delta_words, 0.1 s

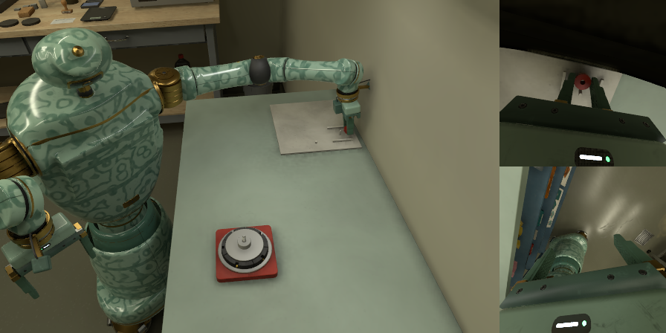R -404 617 385, 0 100 0, -68 0 -73, 110. L 306 715 973, 16 99 1, 8 0 -100, 29. Base. Camera 748, -3 67 74, 100 4 0

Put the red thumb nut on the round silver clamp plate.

R right 0 L left 3 up 35 near 4 tipaway 0 close 11 B500500500
